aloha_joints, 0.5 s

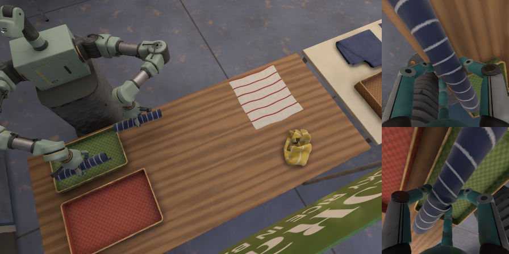R joints 112 11 -115 74 144 -92 -97, 567 -46 137, 0 0 -100, -100 0 0, 47, tips 0 -38 148, 21 19 144, -19 19 145. L joints 105 55 -95 115 -118 111 24, 445 275 136, 3 0 -100, 100 0 3, 45, tips 0 39 148, 19 -18 145, -19 -18 144. Torso joints 257. Base. Camera 992 339 1203, -34 16 -93, 41 91 1
[1.828, 0.961, -1.666, 2.013, -2.056, 1.944, 0.415, 0.32, 0.000, 0.039, 0.148, 0.019, -0.018, 0.145, -0.019, -0.018, 0.144, 1.949, 0.185, -2.010, 1.286, 2.518, -1.611, -1.694, 0.33, 0.000, -0.038, 0.148, 0.021, 0.019, 0.144, -0.019, 0.019, 0.145, 0.257, 0.000, 0.000, 0.000]

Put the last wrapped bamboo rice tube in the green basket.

[1.830, 0.961, -1.666, 2.014, -2.057, 1.946, 0.416, 0.21, 0.000, 0.019, 0.142, 0.011, -0.007, 0.140, -0.011, -0.006, 0.140, 1.917, 0.168, -2.011, 1.286, 2.480, -1.579, -1.685, 0.22, 0.000, -0.017, 0.142, 0.013, 0.008, 0.141, -0.013, 0.007, 0.141, 0.257, 0.000, 0.000, 0.000]
